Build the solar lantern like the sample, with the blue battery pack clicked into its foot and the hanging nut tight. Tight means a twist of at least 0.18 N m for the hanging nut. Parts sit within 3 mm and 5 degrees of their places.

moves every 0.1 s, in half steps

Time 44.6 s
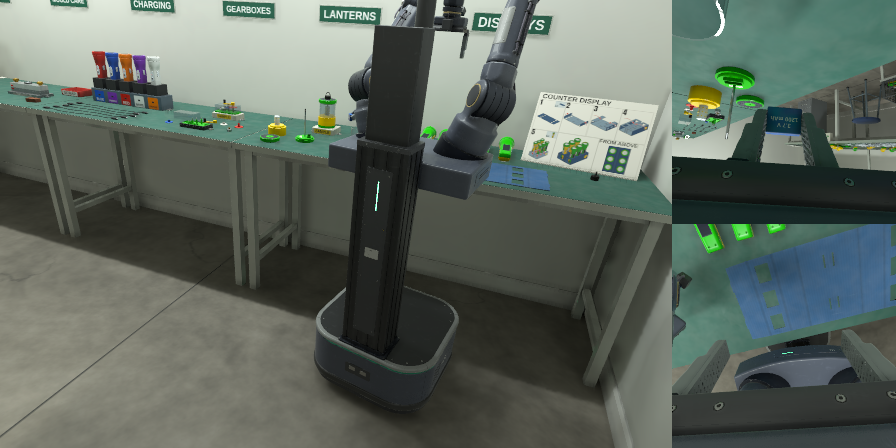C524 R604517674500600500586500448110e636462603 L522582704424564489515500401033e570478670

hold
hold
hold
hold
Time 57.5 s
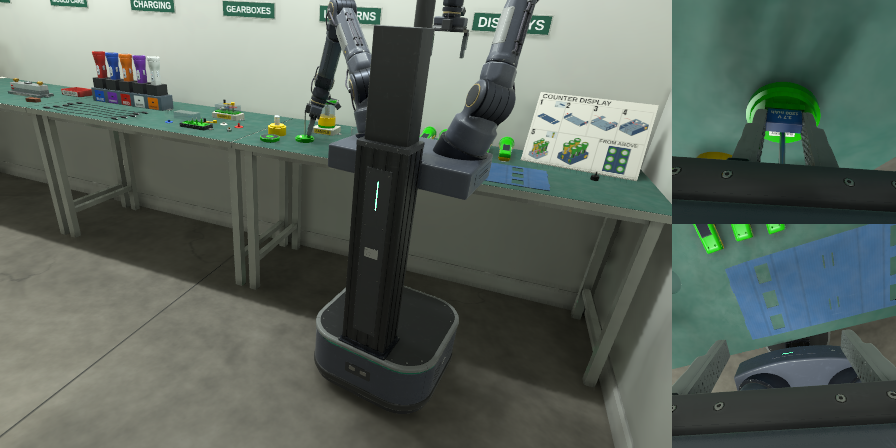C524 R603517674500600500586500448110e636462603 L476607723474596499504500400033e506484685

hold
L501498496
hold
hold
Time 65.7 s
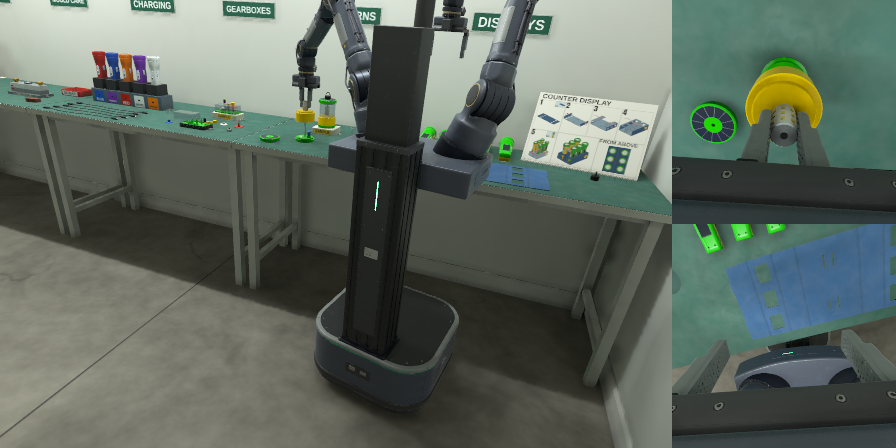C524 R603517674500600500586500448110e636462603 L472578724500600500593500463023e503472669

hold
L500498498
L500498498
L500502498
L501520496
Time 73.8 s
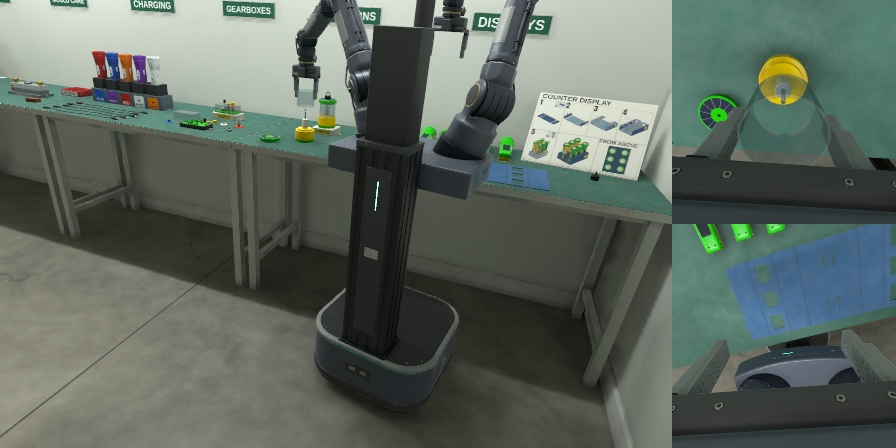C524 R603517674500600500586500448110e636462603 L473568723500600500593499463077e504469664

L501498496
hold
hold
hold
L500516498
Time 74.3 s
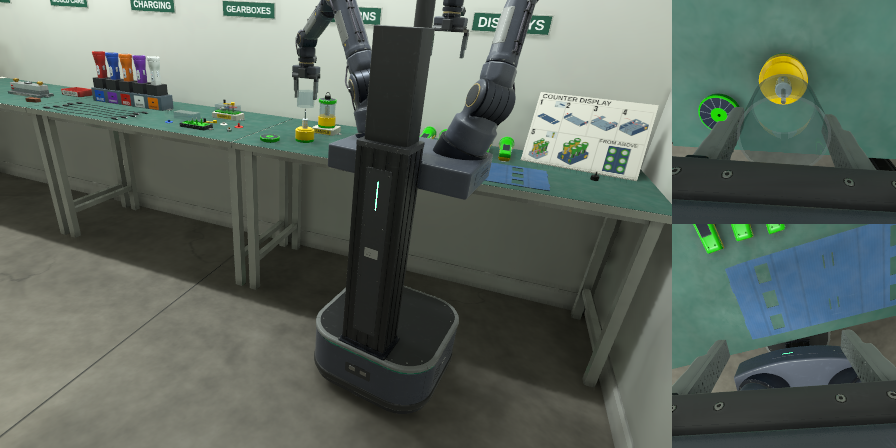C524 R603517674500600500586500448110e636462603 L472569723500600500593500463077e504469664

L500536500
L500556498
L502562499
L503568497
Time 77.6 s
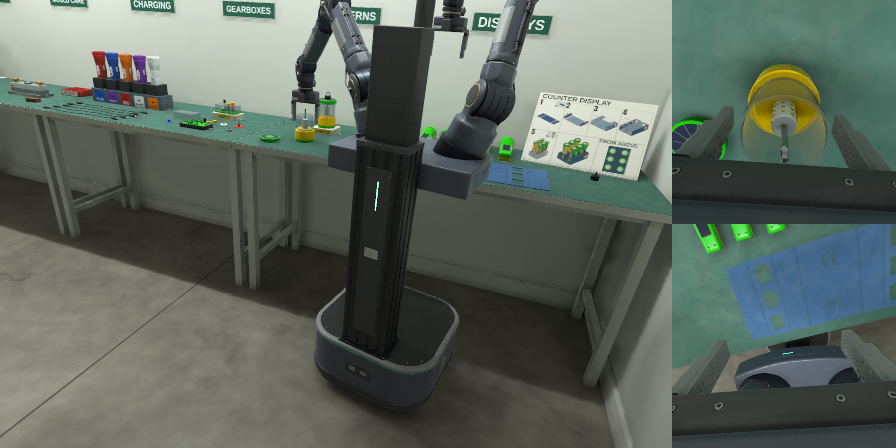C524 R603517674500600500586500448110e636462603 L472594723500600500593500463097e500479676

hold
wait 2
L501476496500500500514
L501452496
L497424497
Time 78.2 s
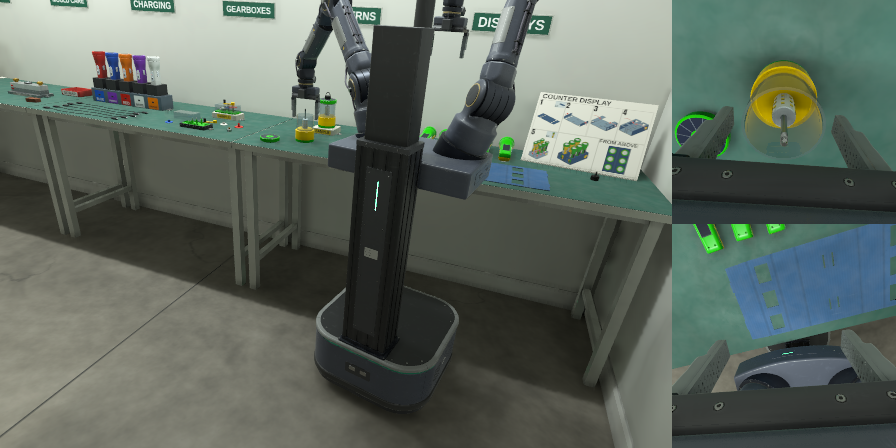C524 R603517674500600500586500448110e636462603 L472588723500600499593500463101e501477674

L487412495
L458428487
L429462478
L410502473500498500500
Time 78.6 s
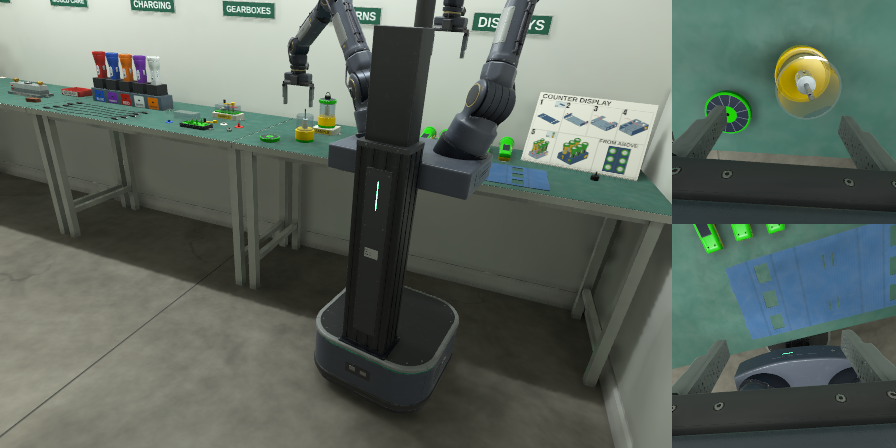C524 R603517674500600500586500448110e636462603 L462576721500600500593500463110e501473668

L407526474
L407538474
L409542475
L418556475
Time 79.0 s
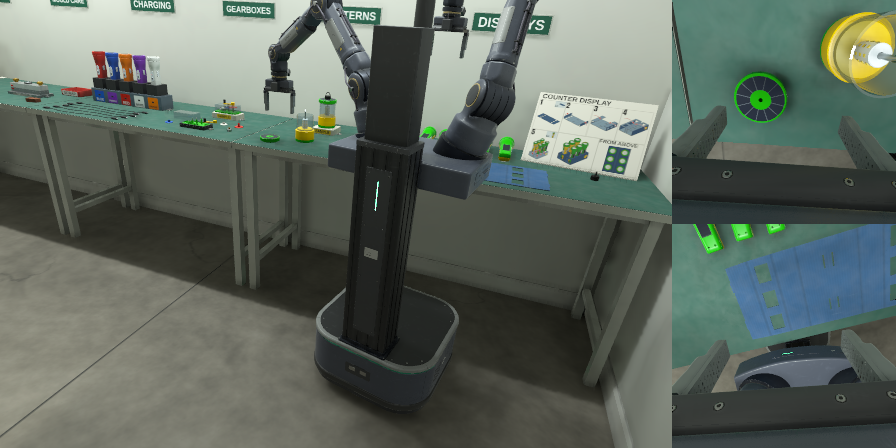C524 R603517674500600500586500448110e636462603 L443584716500600499593499464110e492480672

L433568481
L456580487
L477578492
L493562494
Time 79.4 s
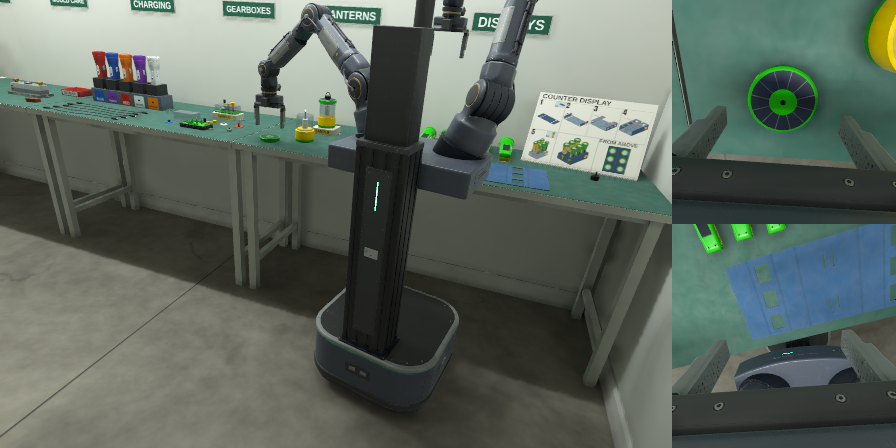C524 R603517674500600500586500448110e636462603 L435599714500600499593499464110e484491677

L499542498
L500522498
hold
hold
hold
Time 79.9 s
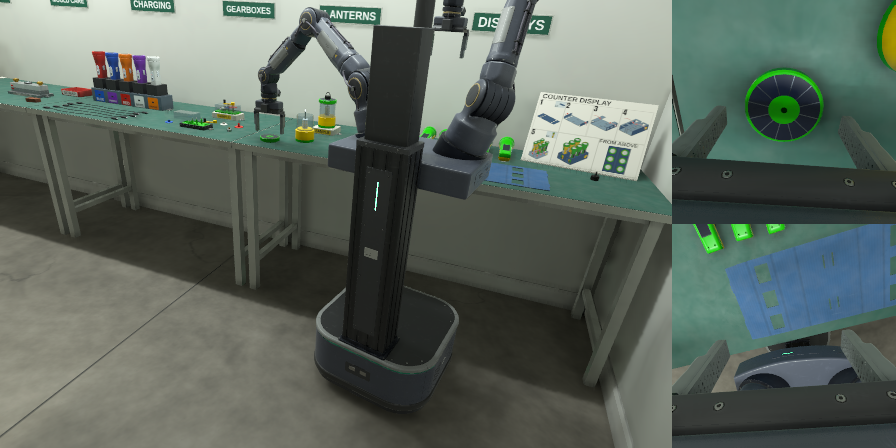C524 R603517674500600500586500448110e636462603 L435605714500600500593500464110e482495679

hold
L502518499
L502538499
L502542499
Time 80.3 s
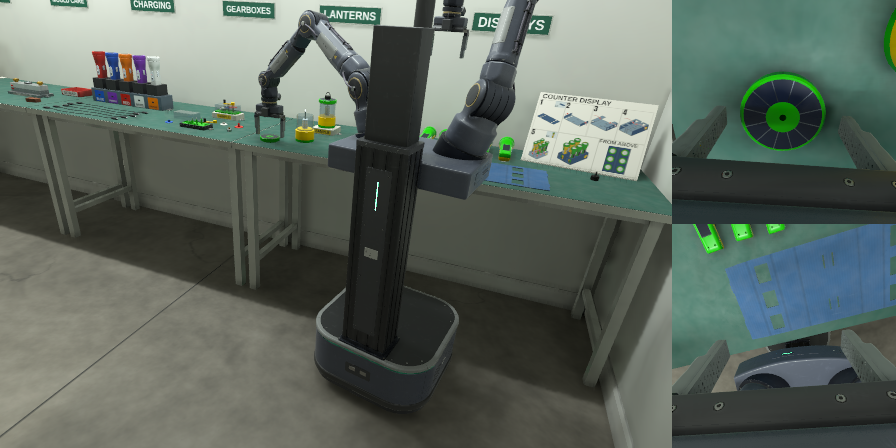C524 R603517674500600500586500448110e636462603 L435610714500600500593500464110e482497680

L500530500502500500464
L500516498
L501506496
hold
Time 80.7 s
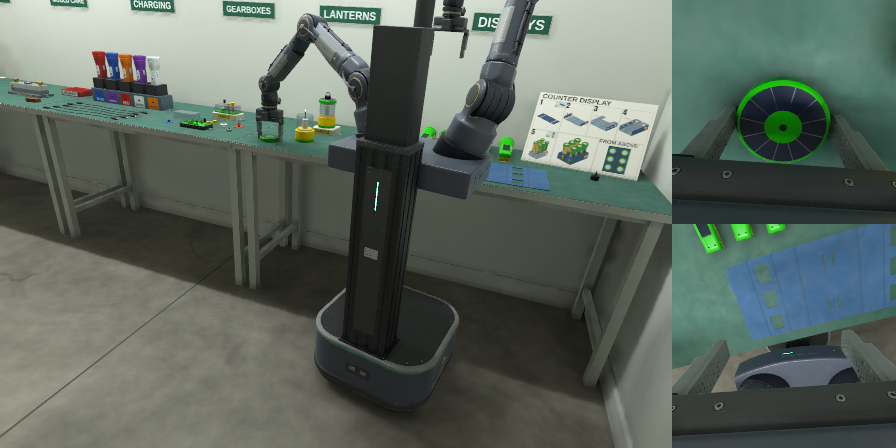C524 R603517674500600500586500448110e636462603 L435613714500600500593500464086e480500681

hold
L500498498
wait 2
L500478498
L500454498
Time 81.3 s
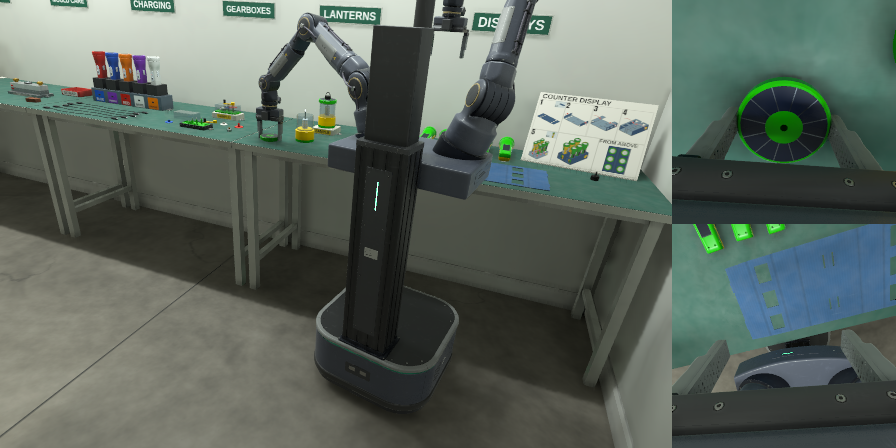C524 R603517674500600500586500448110e636462603 L435612714500600500593500464085e481499680

L502424499
L504404499
L512398501
L518398502
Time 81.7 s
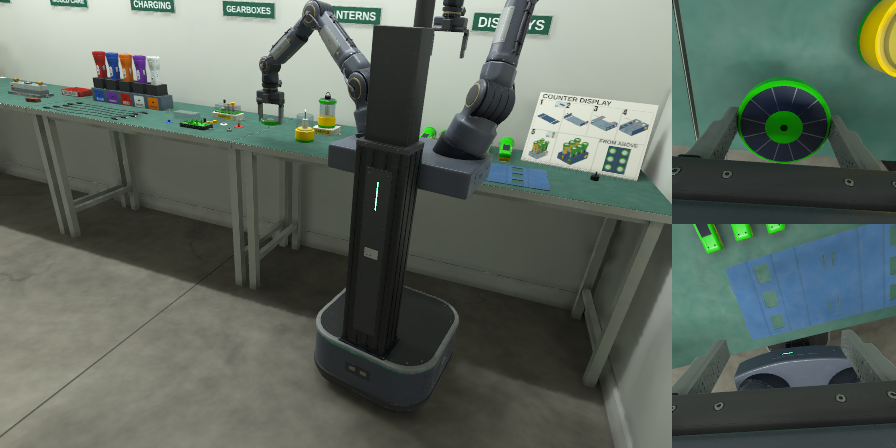C524 R603517674500600500586500448110e636462603 L437592714500600500593500464085e486488676

L532402504
L544410507
L563426512
L578446518
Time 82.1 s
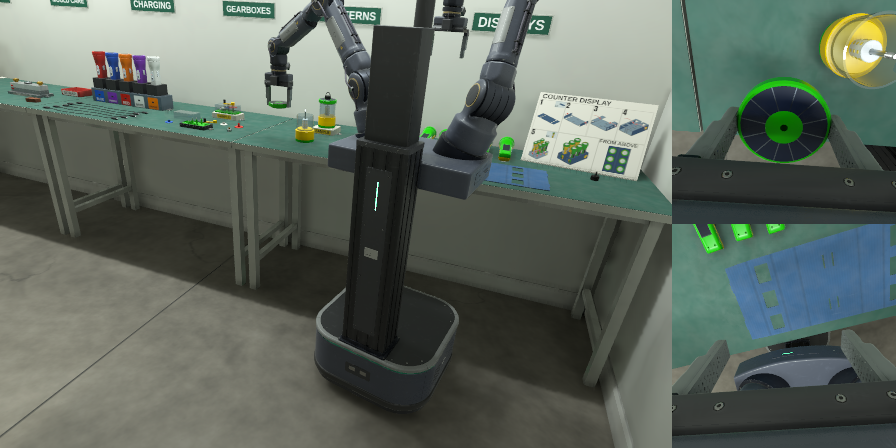C524 R603517674500600500586500448110e636462603 L447576717500600500593500464085e493478670

L592468521
L595488522
L594500522
L586506520
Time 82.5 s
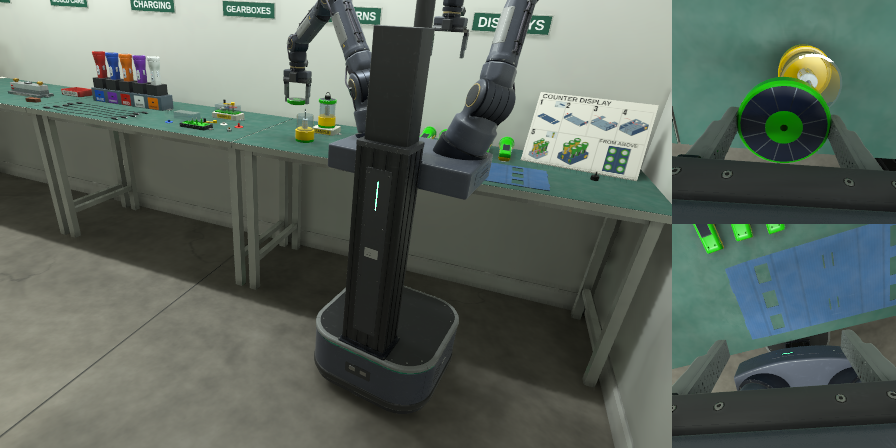C524 R603517674500600500586500448110e636462603 L466574722500600500593500464085e501472666

L561514513
L536516505
L515512500
hold
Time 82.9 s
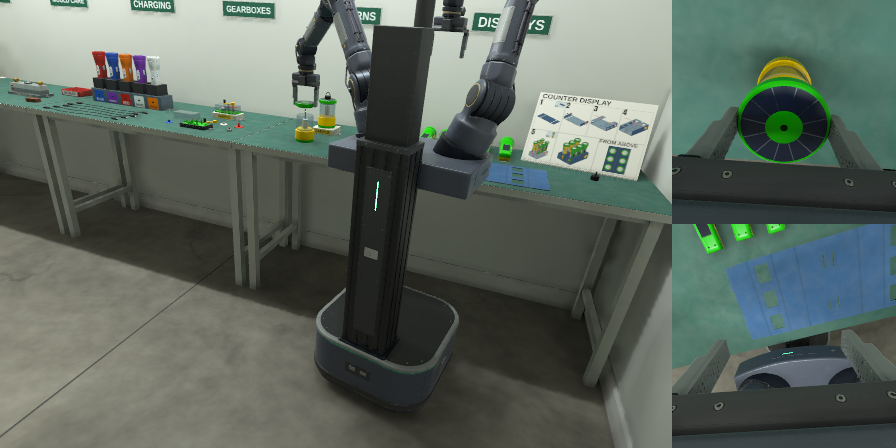C524 R603517674500600500586500448110e636462603 L472576723500600500593500464085e502471667

L500498498
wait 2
L500502498
L501506496
L501510496
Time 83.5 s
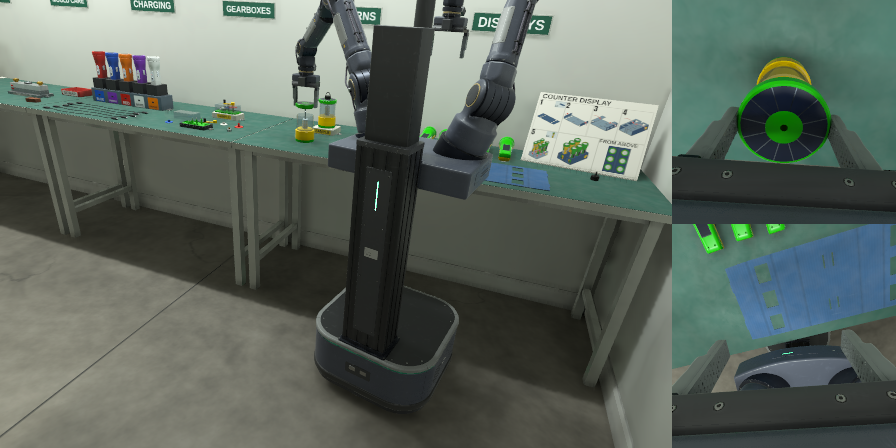C524 R603517674500600500586500448110e636462603 L472578723500600500593500464085e502472668

L500510498
L500510498
L500510498
L501510496
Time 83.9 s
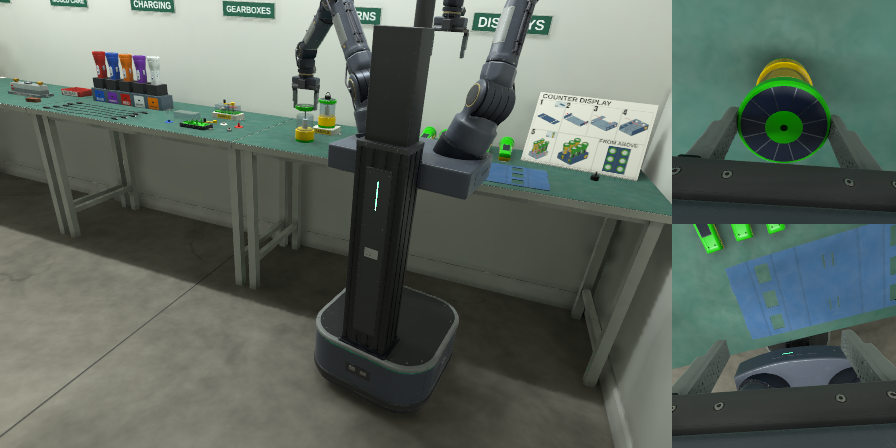C524 R603517674500600500586500448110e636462603 L472580723500600500593500464085e502473669

L501510496
L500510498
L500508498
L500508498
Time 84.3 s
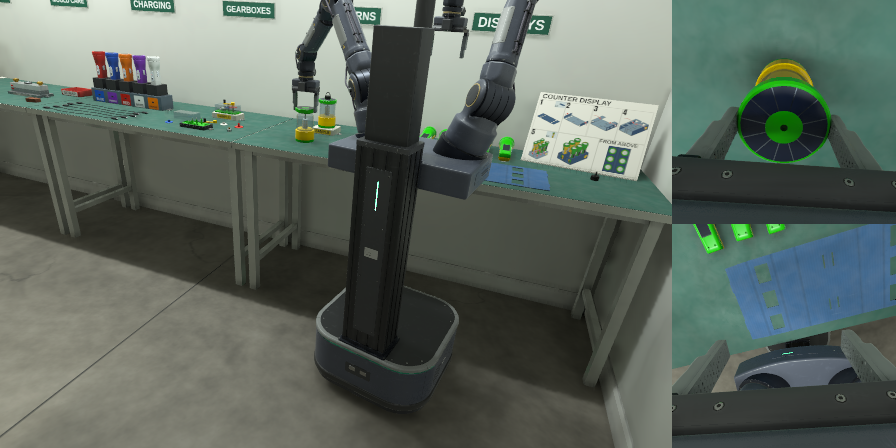C524 R603517674500600500586500448110e636462603 L472583723500600500593500463085e502474670

L500508498
L500510498
L500510498
L501510496
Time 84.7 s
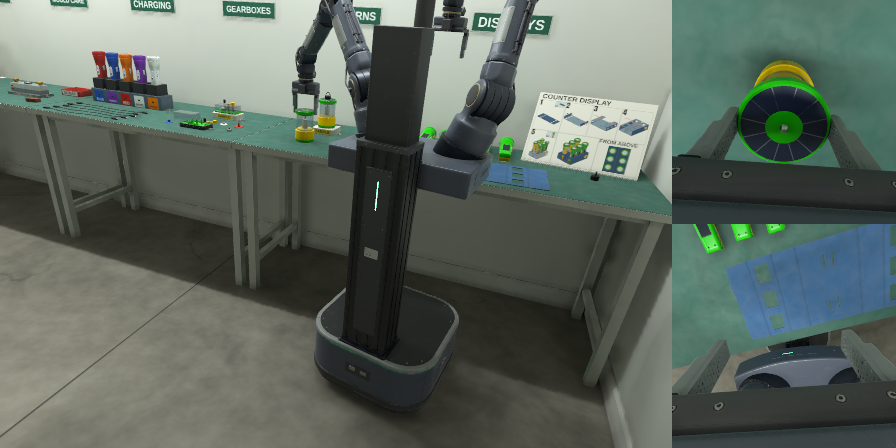C524 R603517674500600500586500448110e636462603 L472585723500600500593500464085e501475671

L501508496
L500504498
hold
L500498498
hold
L501498496500500500523
hold
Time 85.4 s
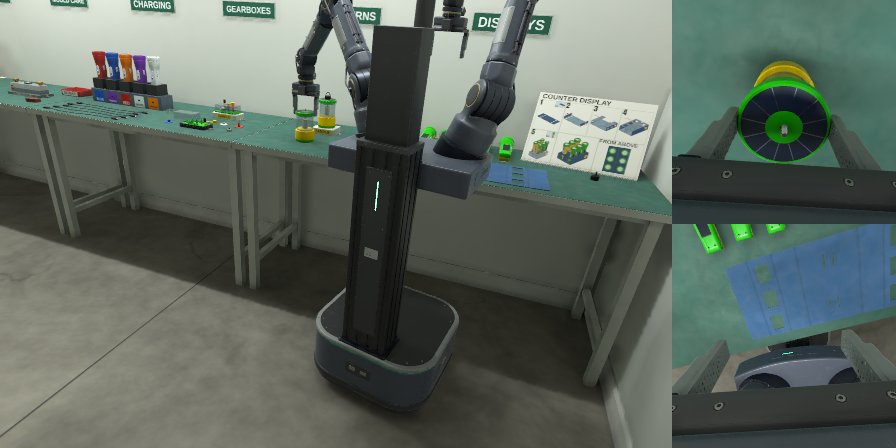C524 R603517674500600500586500448110e636462603 L472586723500600500593500464085e501475672

hold
L500498498
hold
hold
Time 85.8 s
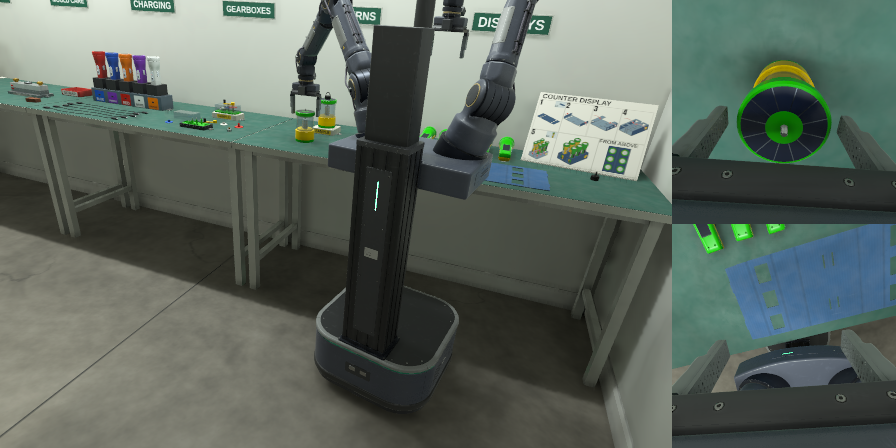C524 R603517674500600500586500448110e636462603 L472586723500600500593500464108e501475672

hold
hold
R523510491500496500460 L502480499
R549524486500492500460 L505458503
R576538478500490500460 L514440512
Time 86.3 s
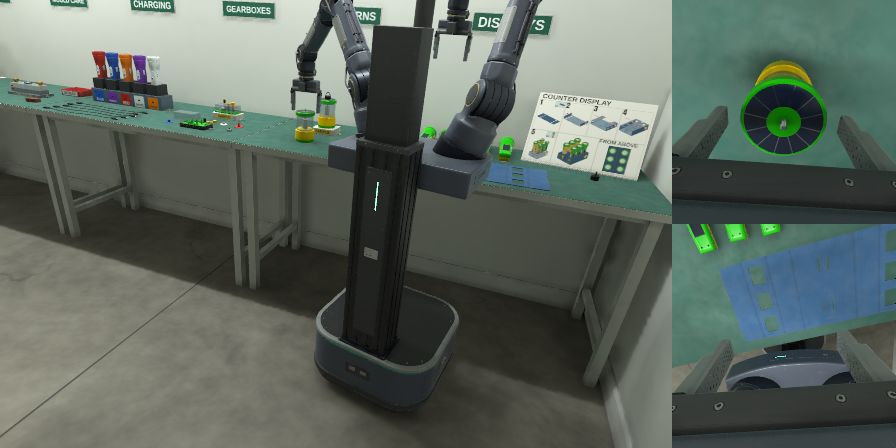C524 R609520673500600500587500451094e638462601 L473581724500600500593500464108e502474670

R591548474500486500460 L522436520
R600552474500484500463 L521448522
R600552474500486500500 L516468517
R600552474500486500500 L508484508
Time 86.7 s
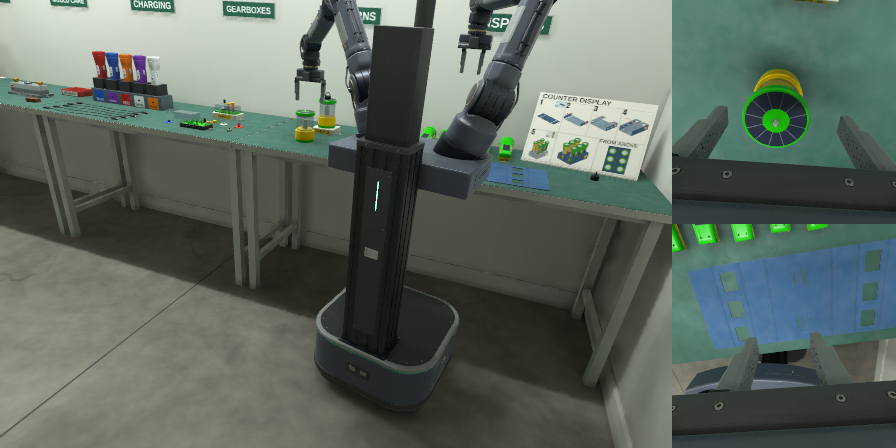C524 R629531668500600499592500461050e645462593 L477572728500600500593500464108e504471668

R600554472500484500500
R602554472500484500500
R602552472500486498500
R602552472502486499500
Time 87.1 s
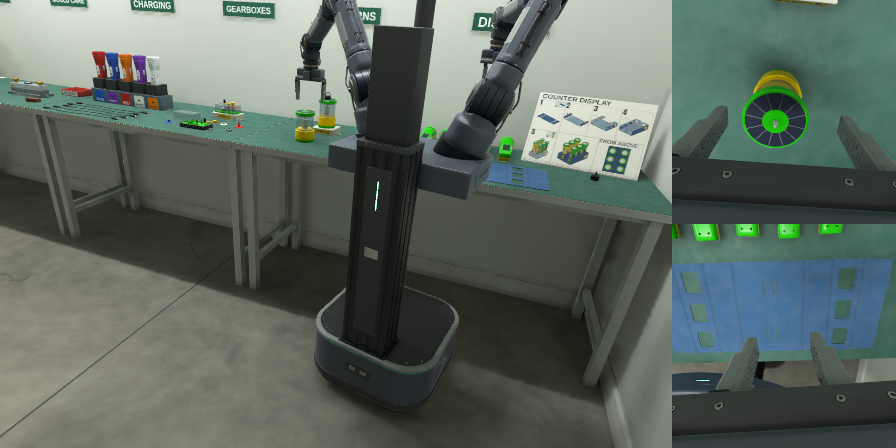C524 R650542663500600500596500471050e651463588 L477572729500600500593500464108e504471668

R600552472502484500500
R600552474500484500500
R601554474500484500500
R601552474500484498500
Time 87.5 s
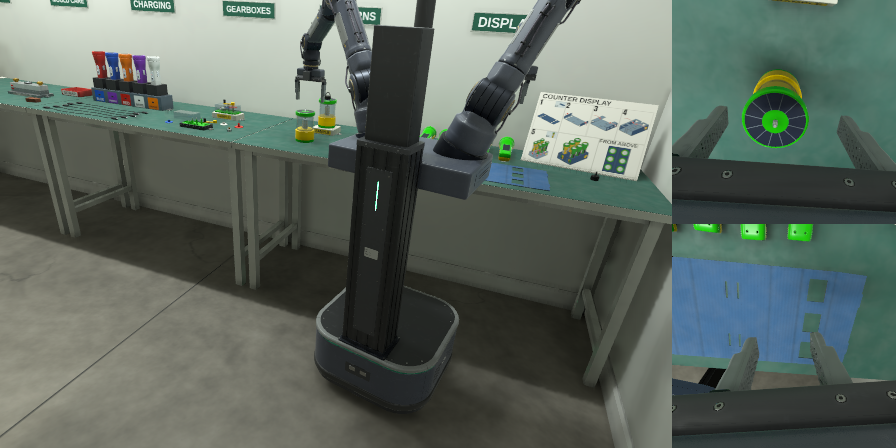C524 R668552659499600500598501481050e656465586 L477572729500600500593500464108e504471668

R600552472500484498500
R598552473500486500500
R598552473500486500500
R601552474500484498500
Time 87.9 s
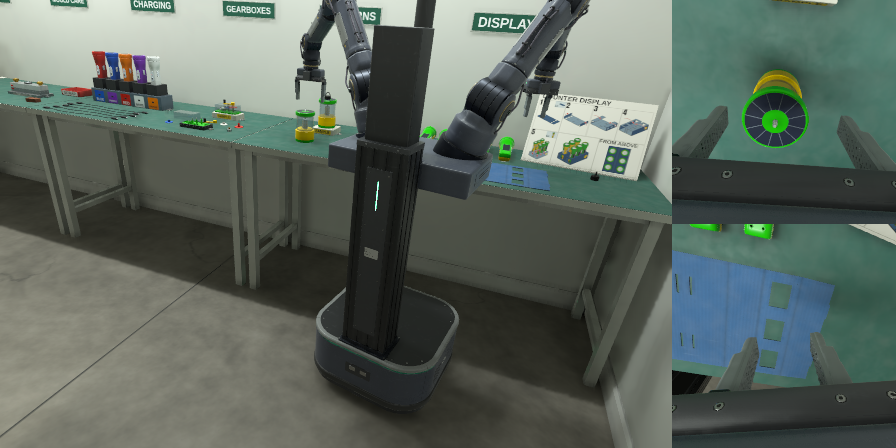C524 R691564653499600500600500493050e663469588 L477572729500600500593500464108e504471668

R600552474500484498500
R600554474500486500500
R601554474500486500500
R601554474500484498500
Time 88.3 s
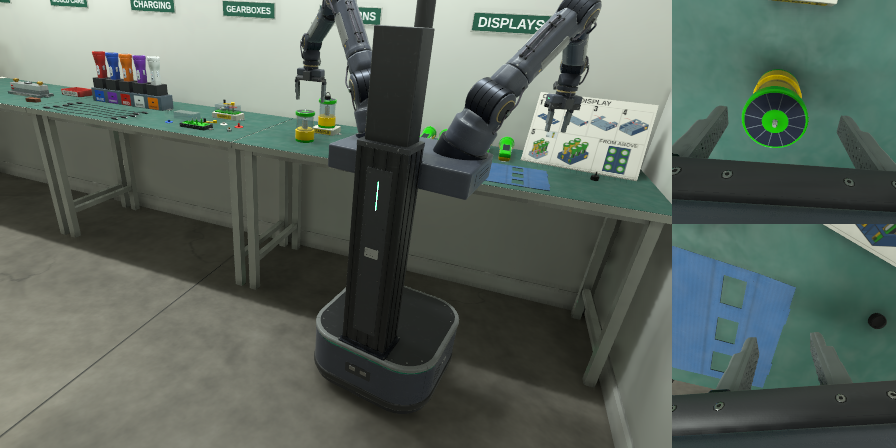C524 R712575648499600500600501504050e672477591 L477572729500600500593500464108e504471668

R598552473502484499500
R596552473502486499500e555560504
R598554473500490500500
R600556474500490500500
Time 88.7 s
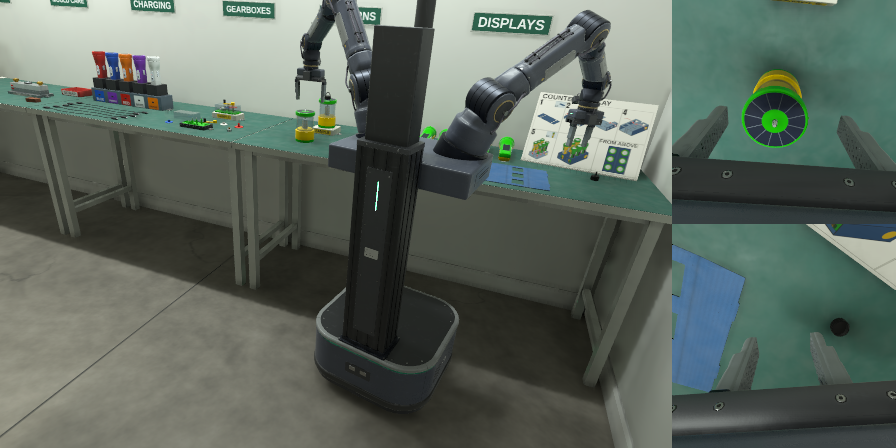C524 R732587643499600500599501513050e683489592 L477572728500600500593500464108e504471668

R597556477500488498500
R590558478500486498500
R579558481500484498500
R555548485500484498500
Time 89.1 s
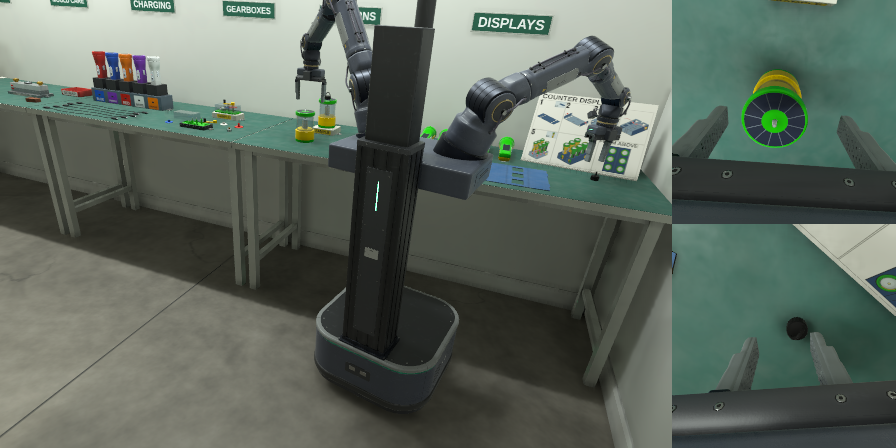C524 R748597639499600500598501522050e692506594 L477572729500600500593500464108e504471668

R531536491500486498500
R511518497
R502506499
hold
hold
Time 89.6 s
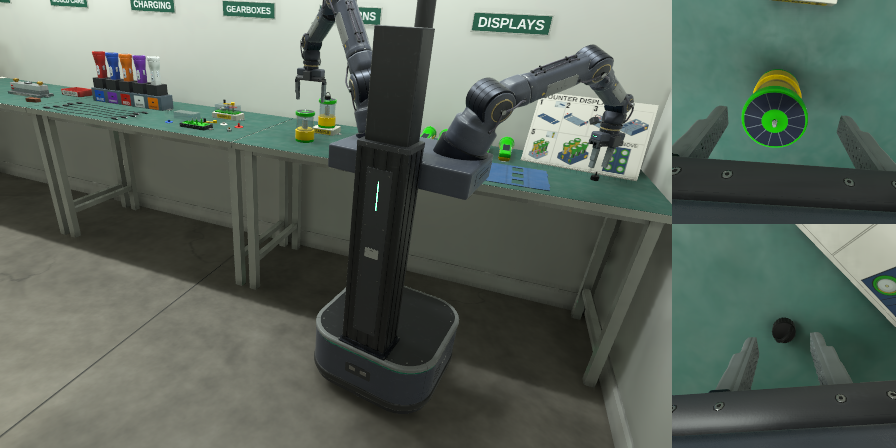C524 R752603638500600500596500528050e695512595 L477572728500600500593500464108e504471668

hold
hold
R498496500
hold
hold
R499498498
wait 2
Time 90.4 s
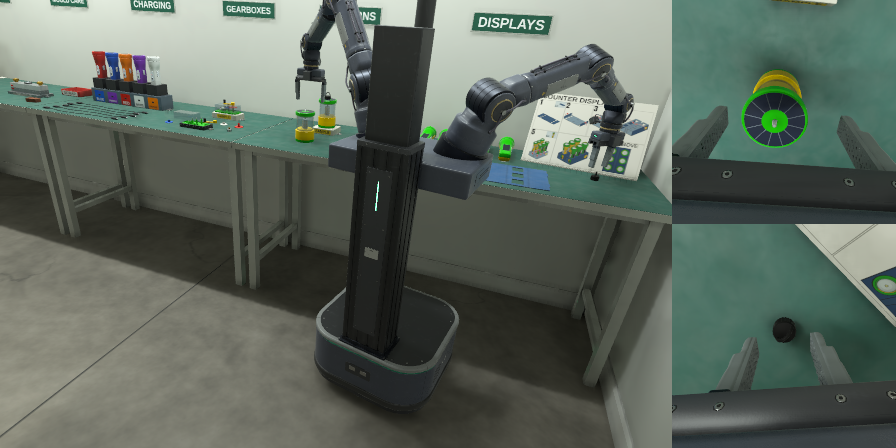C524 R752602638500600500596500527050e694511595 L477572728500600500593500464108e504471668

R499514496
R502530492
R502544492
R501542494
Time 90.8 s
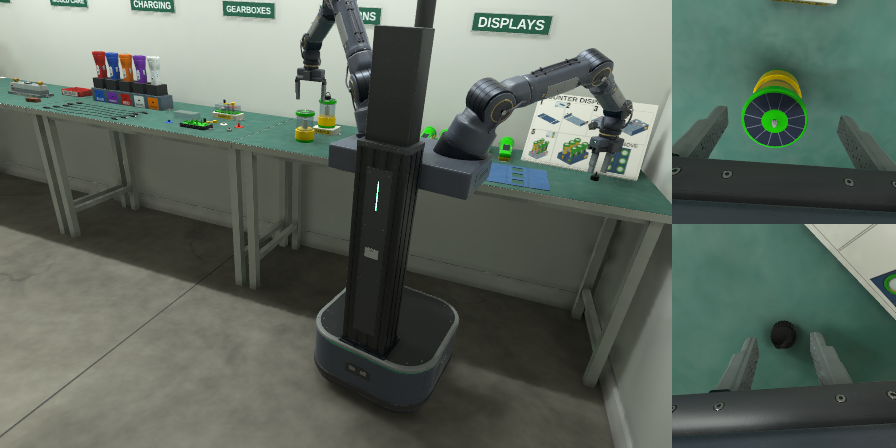C524 R753609637500600500596500527050e695514595 L477572728500600500593500464108e504471668

R499536496
R499524498500500500467
R499512498
hold
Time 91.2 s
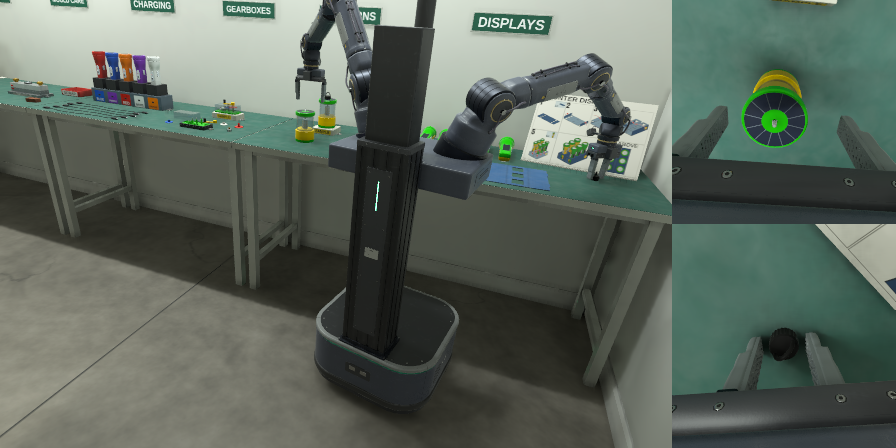C524 R753613637500600500596500527042e696518596 L477572728500600500593500464108e504471668

hold
R498500500
hold
hold
R488482497
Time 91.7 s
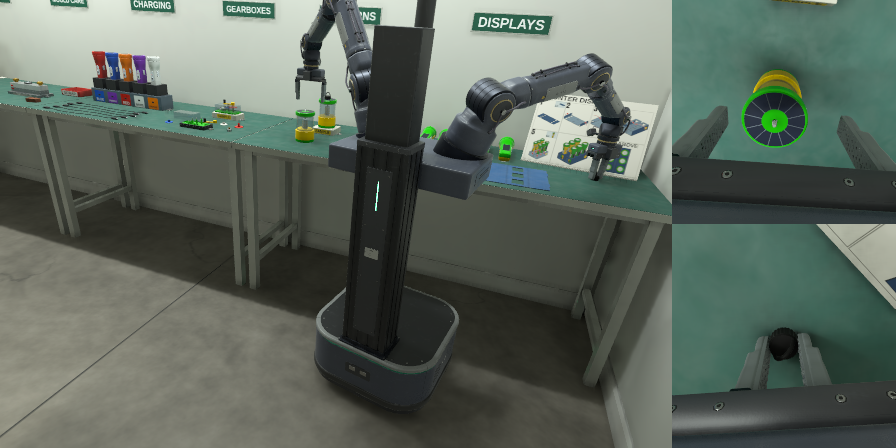C524 R753613637500600500596500527027e696518596 L477572728500600500593500464108e504471668

R474460496
R463432493
R451418490
R449414489
